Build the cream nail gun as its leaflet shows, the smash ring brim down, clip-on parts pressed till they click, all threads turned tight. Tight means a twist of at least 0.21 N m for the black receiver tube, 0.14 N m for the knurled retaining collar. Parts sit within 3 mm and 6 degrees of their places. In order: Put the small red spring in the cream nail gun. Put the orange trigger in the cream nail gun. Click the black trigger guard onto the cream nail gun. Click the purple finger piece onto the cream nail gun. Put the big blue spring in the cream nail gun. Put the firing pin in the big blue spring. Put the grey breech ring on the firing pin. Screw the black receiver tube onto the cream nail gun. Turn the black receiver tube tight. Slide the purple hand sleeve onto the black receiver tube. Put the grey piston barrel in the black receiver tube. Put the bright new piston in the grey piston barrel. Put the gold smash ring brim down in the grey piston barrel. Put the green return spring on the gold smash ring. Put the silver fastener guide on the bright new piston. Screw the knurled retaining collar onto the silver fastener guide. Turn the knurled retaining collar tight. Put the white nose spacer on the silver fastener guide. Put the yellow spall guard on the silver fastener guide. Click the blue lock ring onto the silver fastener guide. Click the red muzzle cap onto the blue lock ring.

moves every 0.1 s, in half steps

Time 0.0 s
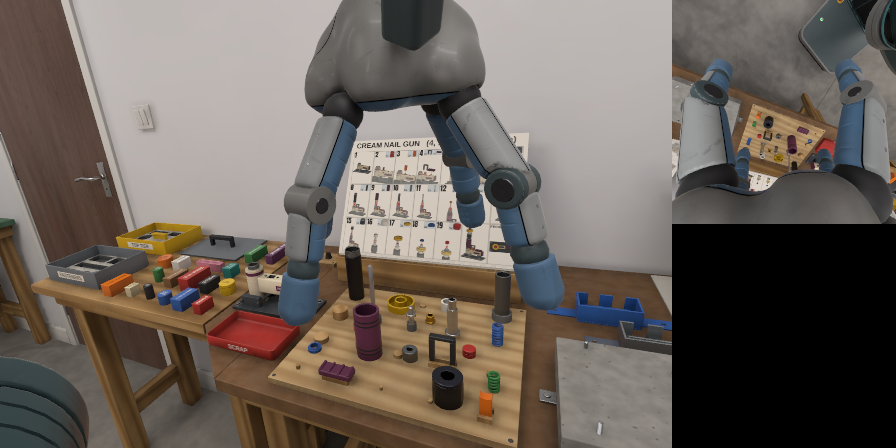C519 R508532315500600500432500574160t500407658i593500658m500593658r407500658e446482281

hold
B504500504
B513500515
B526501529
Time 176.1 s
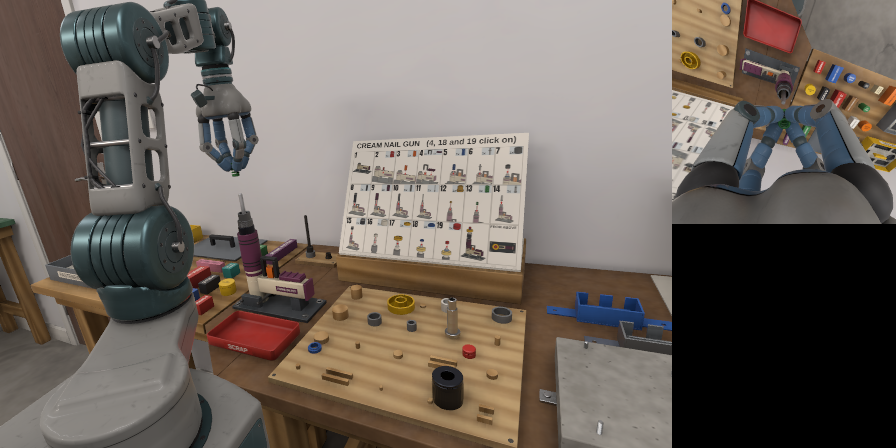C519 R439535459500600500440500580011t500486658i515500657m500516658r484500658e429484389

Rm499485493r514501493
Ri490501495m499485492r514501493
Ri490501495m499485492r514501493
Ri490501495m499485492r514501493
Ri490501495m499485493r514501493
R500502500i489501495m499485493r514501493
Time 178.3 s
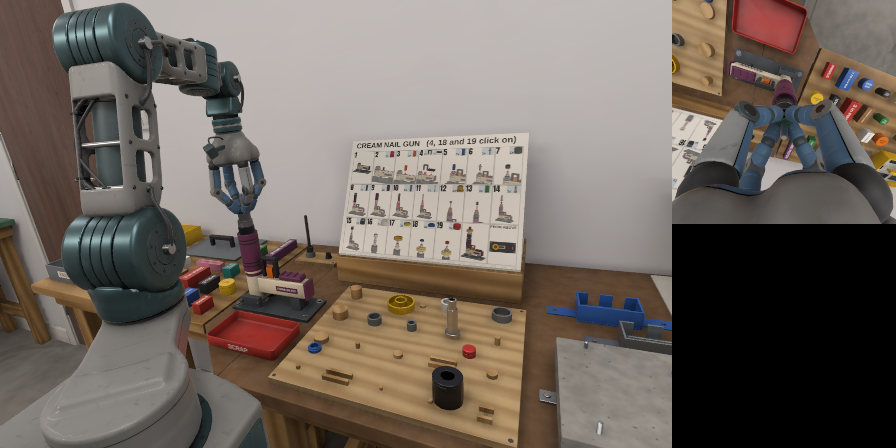C519 R440558459500600500440500580011t500485658i515500657m500516658r484500658e427484388

Ri489501494m498485492r514501493
Ri489501494m498485492r514501493
Ri489501495m498485493r514501493
Rt500505498i495500498m499492497r507500497
R500502500t500499500i500500499m500500499r499500500
Rt500498500i502500500m500502500r498500500
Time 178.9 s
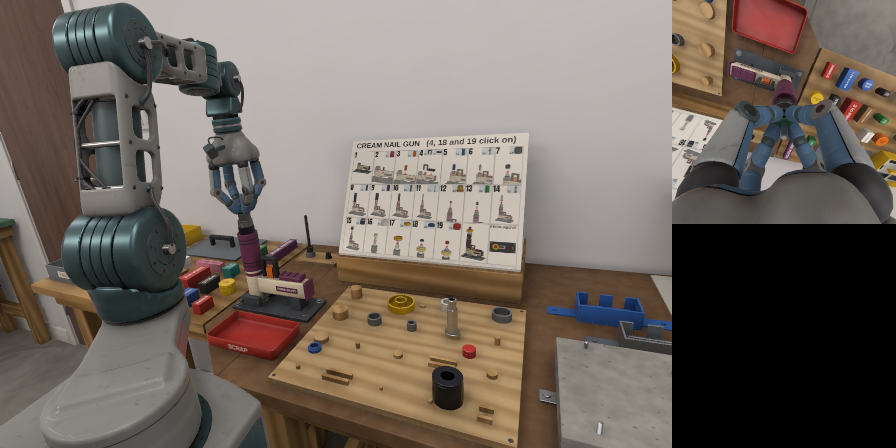C519 R440559459500600500440500580013t500485659i516500657m500517659r483500658e427484388

Rt500496500i504500500m500504500r496500500
Rt500492499i508500500m500507499r493500499
Ri506500500m500505499r495500499
Rt500496499i503500500m500502499
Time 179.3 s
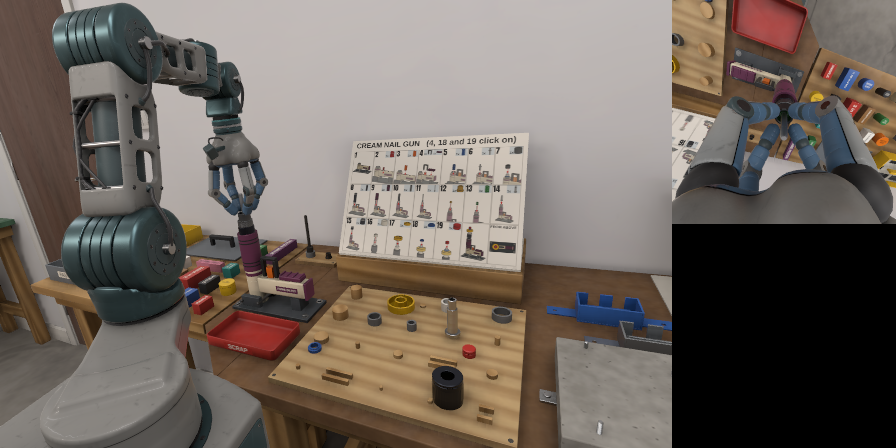C519 R440559459500600500440500580026t500477658i522500657m500523658r478500657e427484388

R500496500t500497500i502500500m500503500r497500500
R500476500i502500500m500502500
R502454499500502500500t500499500
R505440497500504500500
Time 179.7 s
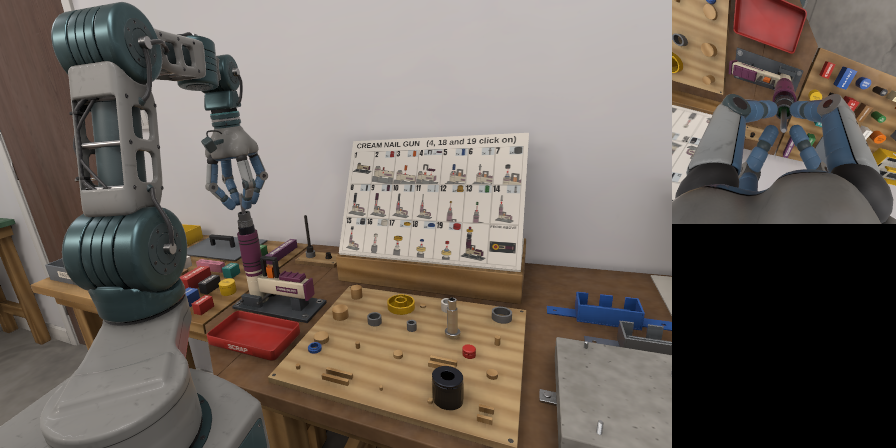C519 R440554459500600500440500580031t500475658i525500657m500525658r475500657e427484388

R513436493500506500500
R527444487500506500500
R546458478500506500500
R568476466500506500500
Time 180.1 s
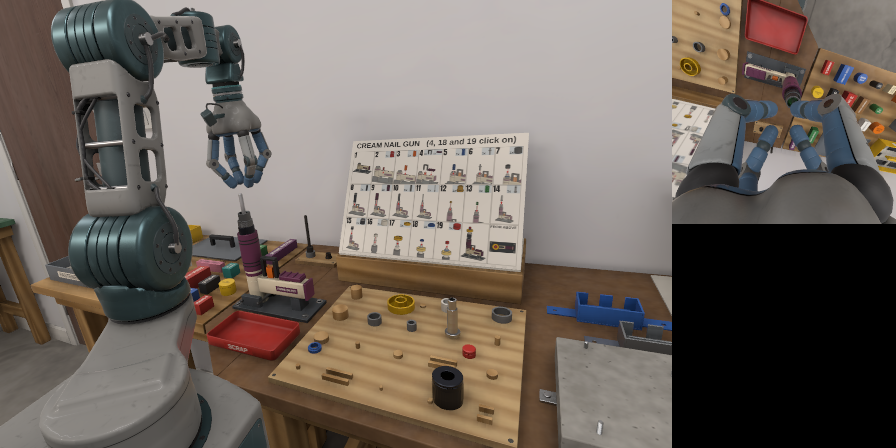C519 R445542456500600500443500582031t500475657i525500657m500525658r475500657e429483385

R583492455500506500500
R592504449498506501500
R594514450498508501500e522498482
R594520450500508500500e521498486
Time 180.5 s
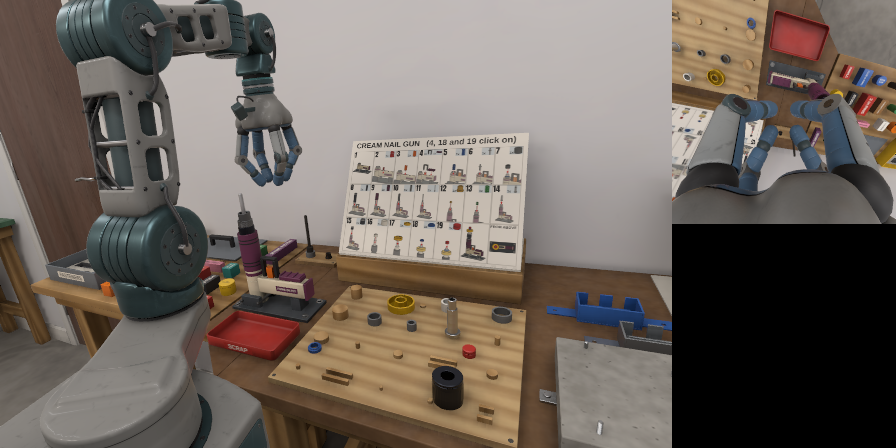C519 R464542446500600500448500585031t500475657i525500657m500525658r475500657e434482380

R594522450500506500500e524498488
R596522450500506500500
R594524450500506500500
R593526451499506498500
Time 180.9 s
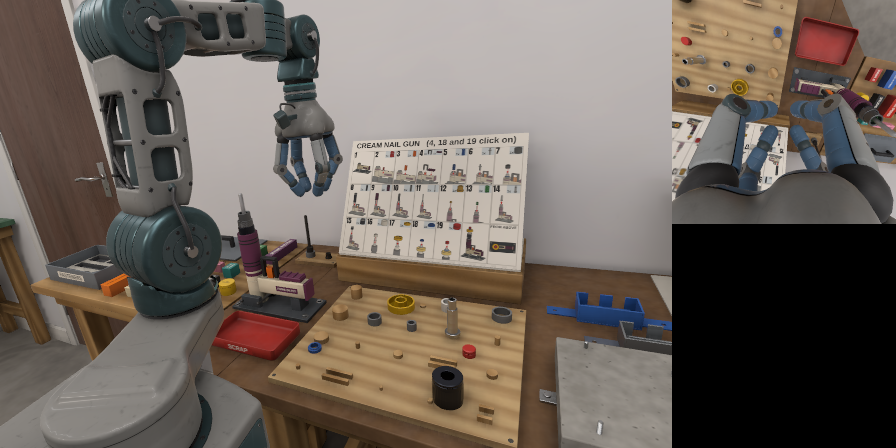C519 R484547436499600501451499587031t500475657i525500657m500525658r475500657e440482378

R593526451499508498500
R593528451499508498500
R593530451500508500500
R593532451500506500500
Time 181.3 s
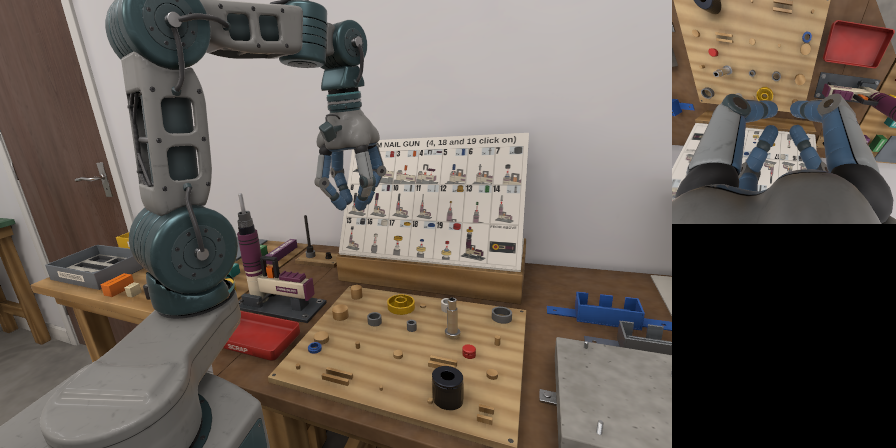C519 R504553425500600501456499590031t500475657i525500657m500525658r475500657e449482378

R593532451499506498500
R591534451499506498500
R591536453499508498500
R587544454500508500500
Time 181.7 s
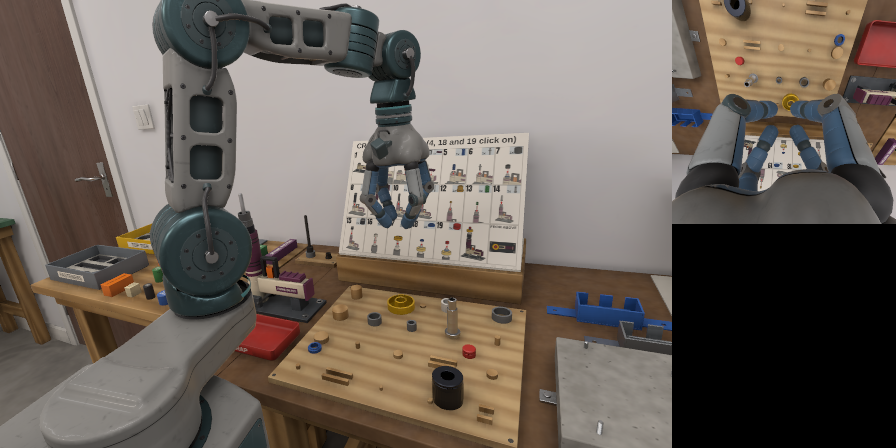C519 R523561415500600500460500592031t500475657i525500657m500525658r475500657e462483378

R582554458500506500500
R569568463499506498500
R556576471499506498500
R534576481499506498500
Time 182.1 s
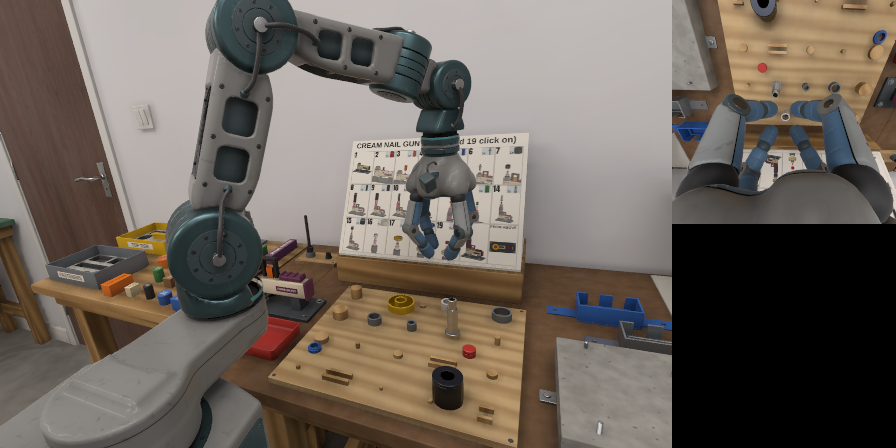C519 R538574407499600500465500594031t500475657i525500657m500525658r475500657e476486379

R518570491
R506552498499504498500e514514513
R500536500
R498518501
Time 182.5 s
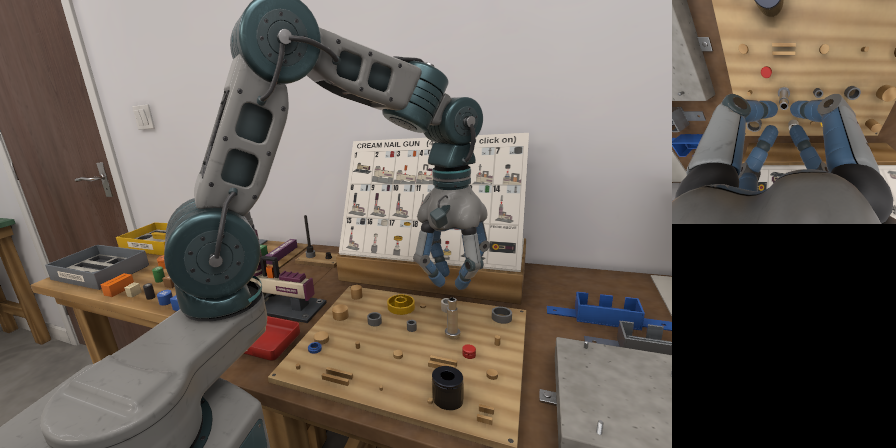C519 R541586406500600500467500594031t500475657i525500657m500525658r475500657e481489381

hold
hold
hold
R500514500
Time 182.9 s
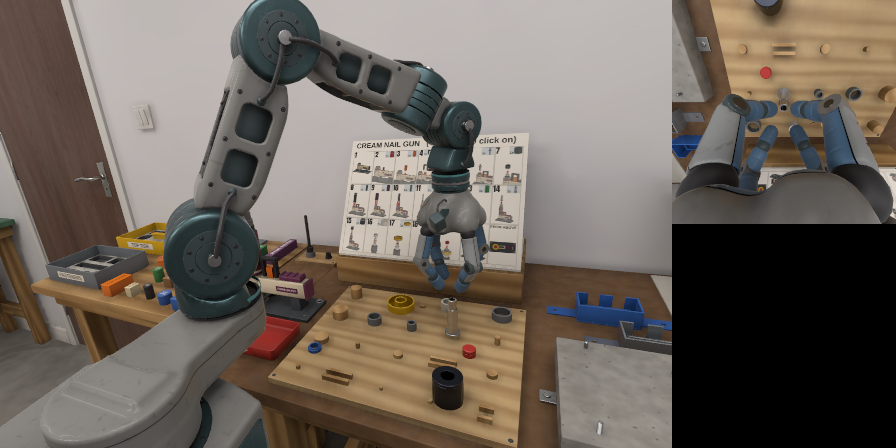C519 R541587406500600500467500594031t500475657i525500657m500525658r475500657e481489381

R499532498
R499544498
R499548498
R498544499
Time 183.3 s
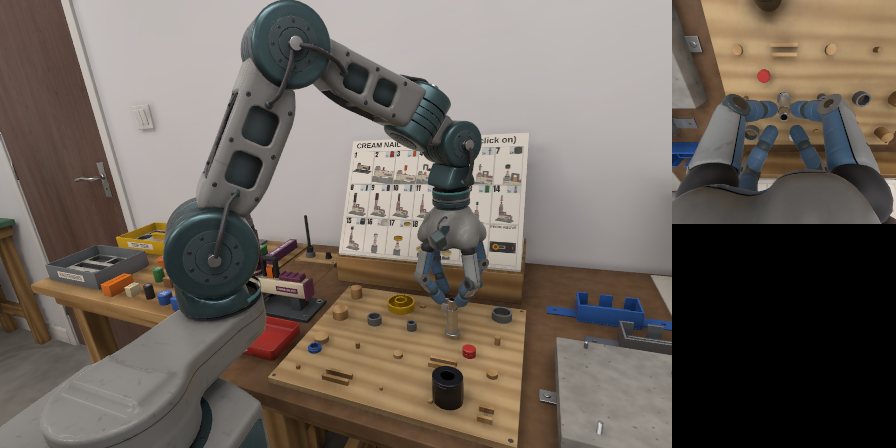C519 R540595405500600499467500594031t500475657i525500657m500525658r475500657e484491383

R500536500t500505500i496500500m500495500r505500500
R500528500
R500522500t500505500i496500500m500494500r505500500
R500512500t500505500i495500500m500494500r505500500
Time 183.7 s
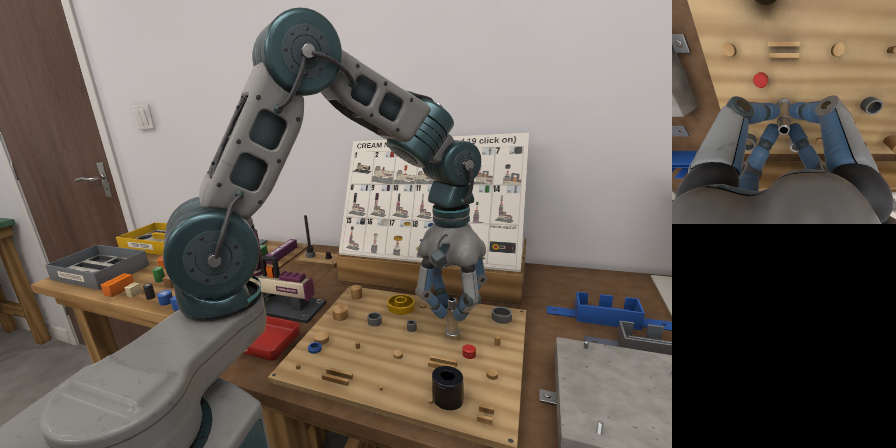C519 R541602405500600500467500594021t500480658i522500657m500520658r479500657e487493384

Rt500505500m500494500r505500500
Rt500505500i495500500m500494500r505500500
Rt500500499i495500500m500499500r505500500
Rt500500499i495500500r500500499
Rt500505498i497500498m500493497r505500498
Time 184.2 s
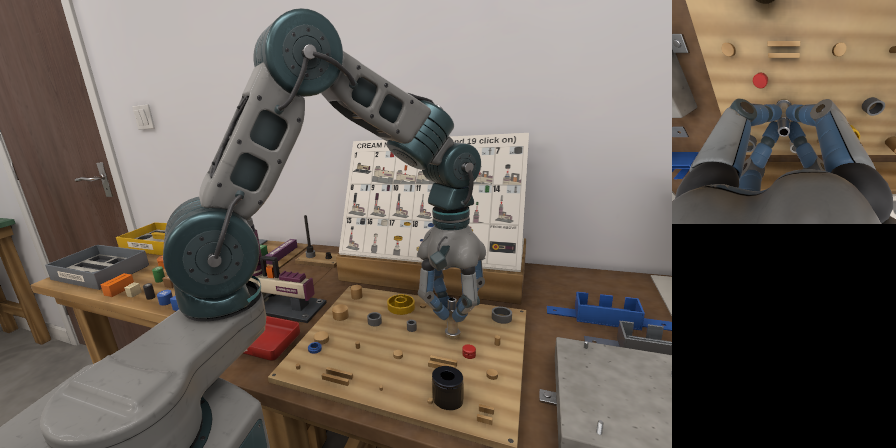C519 R540602405500600500467500595016t500482658i517500658m500517659r482500658e487493384

Rt500508497i493500495m500488494r510500495
R498486501t500508497i493500495
R496462501i492500496
R486436508
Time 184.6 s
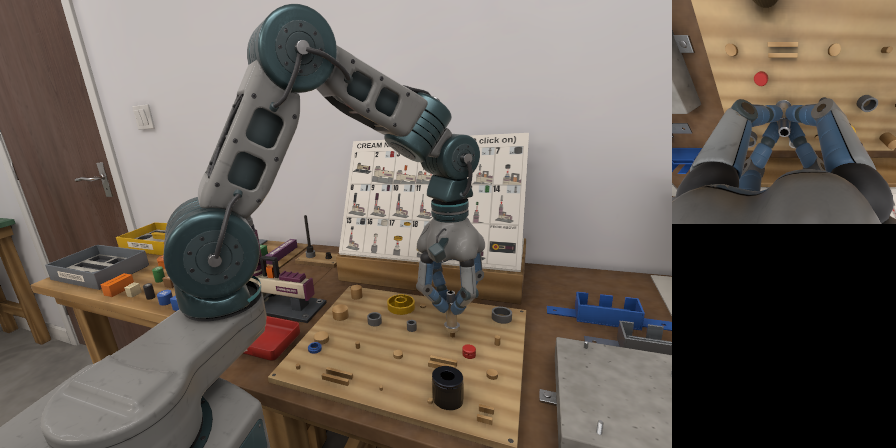C519 R540597405500600500467500595013t500484658i516500657m500516658r484500658e485492383

R469418516
R451412527t500508497i491500496m500488494r511500495
R438414533t500508496i490500495m500486493r512500494
R429418537t500509496i489500495m500485493
